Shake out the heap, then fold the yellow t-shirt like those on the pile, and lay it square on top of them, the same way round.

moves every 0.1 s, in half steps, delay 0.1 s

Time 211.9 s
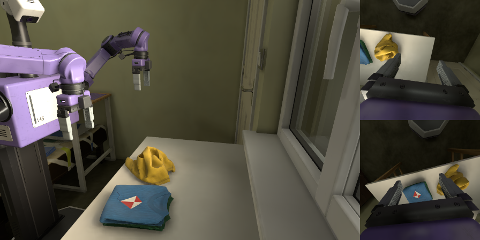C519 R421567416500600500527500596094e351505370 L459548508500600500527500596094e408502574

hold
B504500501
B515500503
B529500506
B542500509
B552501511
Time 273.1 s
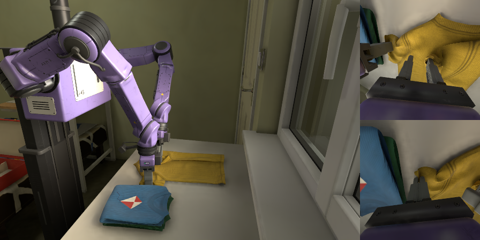C519 R475620420500600500491500600004e448494384 L480614449494593463514537592036e483509534

L497470482479500504500
L498460485483500501500
L498454487487500502500e496490530
L500452493e495482525
L500454500500500500500e494480522
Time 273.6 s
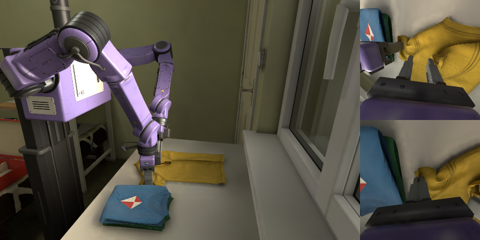C519 R475620420500600500491500600004e448495384 L479606446493588454513547587036e482508539

L501454510
L500458516505500499500
L500464519
L500472519
L501482514
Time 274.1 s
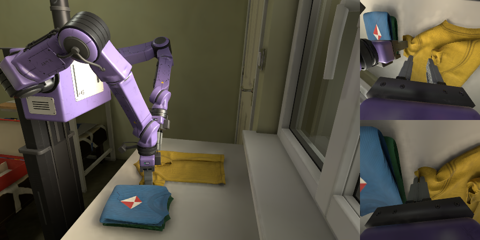C519 R475620420500600500491500600004e448495384 L479598449494589456514545588036e480503543

L500490507502500501500
hold
hold
hold
hold
Re498510485
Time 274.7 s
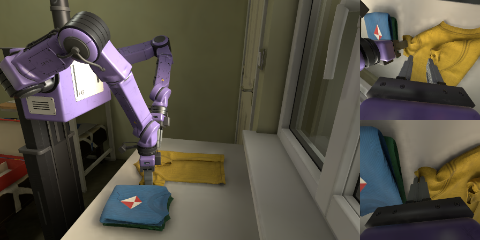C519 R475620420500600500491500600004e448495384 L479597450493590456513544589036e480502544

R500502500e492532455
Re484554430
Re476570416
Re470582414
Re465590418
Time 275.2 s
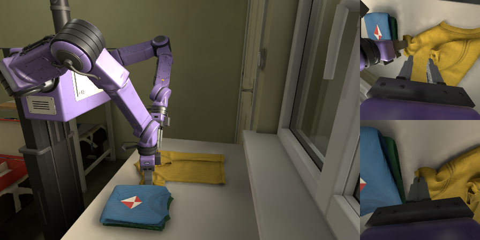C519 R475620421499600500491500600004e445504372 L479597450493590456513544589036e480502544

Re461594425
Re459598436
Re458596445 Le500502500
Re457598455
Re458594465
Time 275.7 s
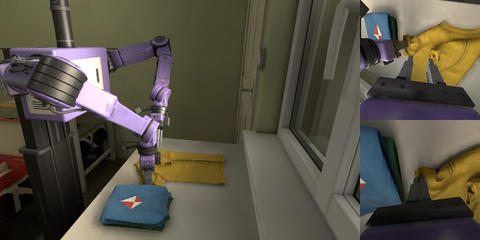C519 R475620421499600500491500600004e438522359 L479597450493590456513544589036e480502544

R502500497e463580476 L500500507501502498500
R502498497e474552485 L504496521502506497500
R501492498e485526491 L504492540501512494500
R501486503498502499500 L508488561501518491500
R500482507 L510486576502522489500
